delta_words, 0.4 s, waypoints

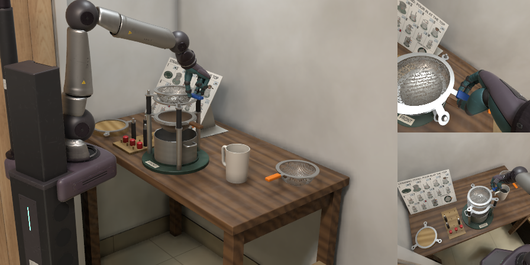R -12 631 2000, -13 99 3, 77 8 63, 16, tips 15 32 124, 24 63 125, 6 63 124, -10 43 56, -22 42 51. Base. Camera 937, 0 36 93, 100 -1 0

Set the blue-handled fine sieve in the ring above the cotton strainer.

R down 5 tipaway 1 close 15t503524491i497486495m499490496r500500500l500500500 B500500500
